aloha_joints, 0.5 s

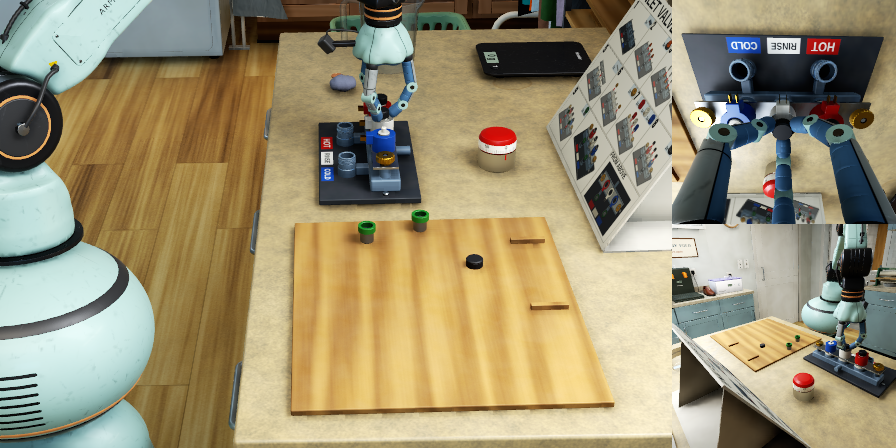R joints 53 45 70 7 60 -27, 366 -496 961, 1 0 -100, 88 -48 1, 19, tips 0 -20 146, 15 8 146, -14 7 146. Torso joints 287. Base. Camera -1283 -414 1697, 87 0 -50, -1 -100 -2
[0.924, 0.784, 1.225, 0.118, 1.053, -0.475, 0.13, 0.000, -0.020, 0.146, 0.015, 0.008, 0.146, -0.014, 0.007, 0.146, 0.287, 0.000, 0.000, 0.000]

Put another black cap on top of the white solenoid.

[0.925, 0.780, 1.225, 0.118, 1.055, -0.475, 0.20, 0.000, -0.023, 0.146, 0.020, 0.010, 0.146, -0.019, 0.011, 0.146, 0.287, 0.000, 0.000, 0.000]
